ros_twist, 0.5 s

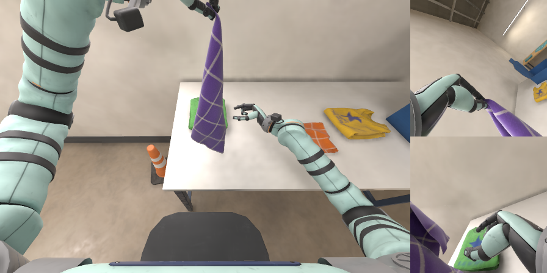R 522 -124 175, 17 95 -26, 98 -18 0, 25, tips 13 13 105, 13 65 105, 6 37 62. L 471 -14 492, 36 -61 -71, -35 61 -71, 0, tips 12 -34 105, 14 -45 106, 5 -38 53. Base. Head 0 48. Camera 133 -1 564, 58 0 -82, 0 -100 0

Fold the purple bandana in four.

right_twist: {linear: {x: 0.000, y: 0.000, z: 0.000}, angular: {x: 0.00, y: 0.00, z: 0.00}}
right_gripper: {position: 0.025}
right_thumb: {thumb_x: 0.000, thumb_y: 0.000, thumb_z: 0.000}
right_index: {index_x: 0.000, index_y: 0.000, index_z: 0.000}
right_middle: {middle_x: 0.000, middle_y: 0.000, middle_z: 0.000}
left_twist: {linear: {x: 0.000, y: 0.000, z: 0.000}, angular: {x: 0.00, y: 0.00, z: 0.00}}
left_gripper: {position: 0.000}
left_thumb: {thumb_x: 0.000, thumb_y: 0.000, thumb_z: 0.000}
left_index: {index_x: 0.000, index_y: 0.000, index_z: 0.000}
left_middle: {middle_x: 0.000, middle_y: 0.000, middle_z: 0.000}
cmd_vel: {linear: {x: 0.000, y: 0.000}, angular: {z: 0.000}}
head: {pan: 0.00, tilt: 0.00}
